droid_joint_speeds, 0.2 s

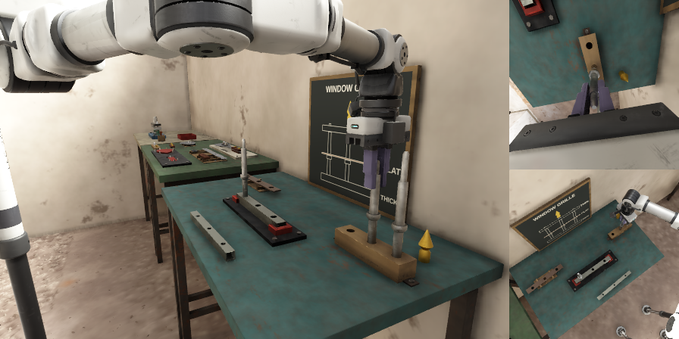R joints 63 94 -95 85 -86 85 -67, 781 -204 162, 0 -1 -100, 100 -1 0, 15. Torso joints 671. Base. Camera 340 -611 323, 41 88 -23, 90 -43 -2

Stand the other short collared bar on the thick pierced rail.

[0.01, 0.12, 0.10, 0.01, 0.10, 0.10, 0.00, 1.00, 0.000, 0.000, 0.000, 0.00]
